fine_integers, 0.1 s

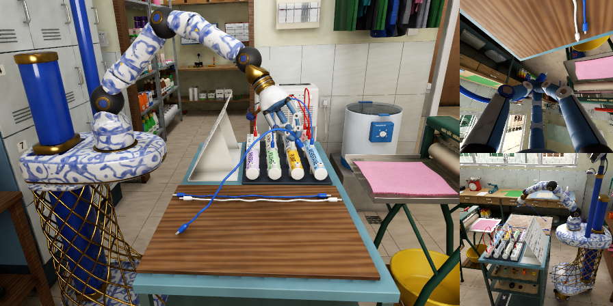R 686 -232 1063, 49 -40 -77, 80 56 21, 0, tips 0 -7 147, 1 2 144, -8 6 148. Base. Camera 582 -1065 1345, -8 93 -37, 100 7 -4
68568,-23202,106306,12211,21390,-1530,0,0,-705,14713,142,241,14417,-775,588,14754,0,0,0

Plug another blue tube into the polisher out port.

67334,-16834,107256,8858,23400,-2165,3283,0,1896,12913,-2353,-1355,12122,2327,-1402,11953,1,-22,0
